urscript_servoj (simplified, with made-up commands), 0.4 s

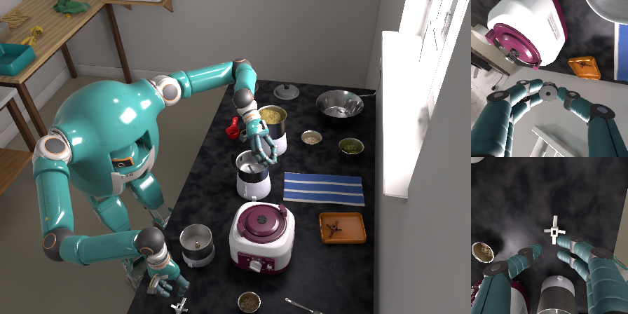R joints 86 49 -37 78 -113 102 7, 626 -225 117, 11 4 -99, -86 -50 -12, 22, tips 0 -20 145, 12 19 147, -12 19 147. L joints 46 86 -7 125 -115 56 156, 565 278 243, 76 -28 -58, 2 91 -41, 18, tips 0 18 144, 12 -17 146, -12 -17 146. Torso joints 402. Base. Camera 1244 -508 1244, -53 49 -69, 72 69 -6
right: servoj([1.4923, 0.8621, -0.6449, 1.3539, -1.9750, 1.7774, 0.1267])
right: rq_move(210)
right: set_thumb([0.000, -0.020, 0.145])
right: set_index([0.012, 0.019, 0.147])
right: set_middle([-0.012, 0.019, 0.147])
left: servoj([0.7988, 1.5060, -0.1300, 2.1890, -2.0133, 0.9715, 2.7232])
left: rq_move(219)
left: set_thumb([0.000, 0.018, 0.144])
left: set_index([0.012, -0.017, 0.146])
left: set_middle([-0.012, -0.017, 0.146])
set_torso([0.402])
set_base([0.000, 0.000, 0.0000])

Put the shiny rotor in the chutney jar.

right: servoj([1.4825, 0.8223, -0.6695, 1.2722, -1.9809, 1.7773, 0.1849])
right: rq_move(211)
left: servoj([0.7971, 1.5062, -0.1288, 2.1884, -2.0123, 0.9696, 2.7220])
left: rq_move(249)
left: set_thumb([0.000, 0.001, 0.137])
left: set_index([0.012, -0.001, 0.140])
left: set_middle([-0.012, -0.002, 0.140])
set_base([0.000, 0.000, -0.0003])
